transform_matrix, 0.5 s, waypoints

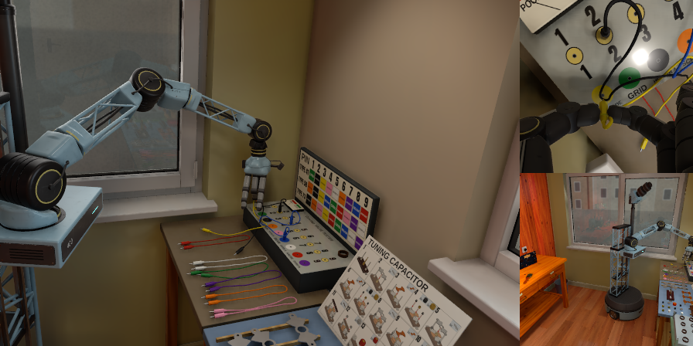R 684 566 888, 6 -8 -99, -25 -97 7, 6, tips 0 -19 157, 30 103 174, 0 10 160, -30 99 175. Base. Camera 609 -1118 1631, 4 93 -35, 100 -2 8
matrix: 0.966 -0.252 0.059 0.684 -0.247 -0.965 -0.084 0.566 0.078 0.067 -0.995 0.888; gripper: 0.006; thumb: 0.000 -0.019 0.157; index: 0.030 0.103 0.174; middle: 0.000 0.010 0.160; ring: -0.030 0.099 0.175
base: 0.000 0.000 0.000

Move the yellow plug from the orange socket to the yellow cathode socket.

matrix: 0.965 -0.253 0.071 0.684 -0.247 -0.965 -0.086 0.565 0.090 0.065 -0.994 0.936; gripper: 0.000; thumb: 0.000 -0.006 0.150; index: 0.030 0.108 0.170; middle: 0.000 -0.010 0.147
